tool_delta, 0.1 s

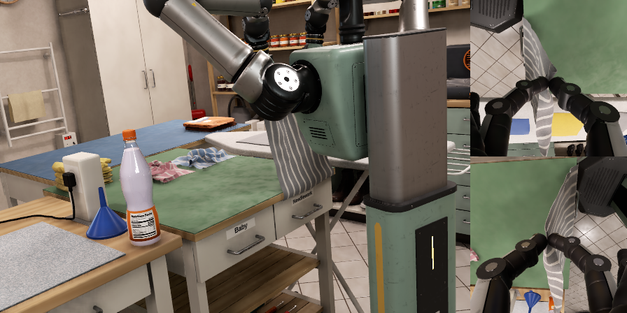R 230 207 1691, -16 99 -3, 73 10 -67, 0, tips 0 -10 146, 23 84 142, 0 7 148, -23 84 142. L 66 212 1509, 3 99 16, -73 -9 68, 0, tips 0 9 146, 23 -84 141, 0 -8 148, -23 -84 142. Base. Camera 1347, -2 24 97, 99 10 0

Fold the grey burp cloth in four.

R502476509502500500500t500506498i500500500m500490496r500500500 L501525509498500500500t500493497i500500501m500511495r500500500 B500500500
